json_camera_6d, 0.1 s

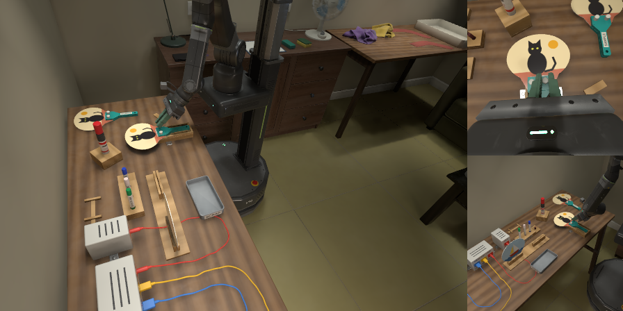R -308 -135 1141, -68 67 28, -39 -66 64, 13. Base. Camera 781, 9 -72 -69
{"arm": {"position": [-0.308, -0.135, 1.141], "rotation": [-0.618, -0.326, -0.715, -0.388, -0.665, 0.639], "gripper": 0.013}, "base": [0.000, 0.000, 0.000]}

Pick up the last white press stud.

{"arm": {"position": [-0.308, -0.130, 1.146], "rotation": [-0.617, -0.327, -0.716, -0.388, -0.665, 0.638], "gripper": 0.000}, "base": [0.000, 0.000, 0.000]}
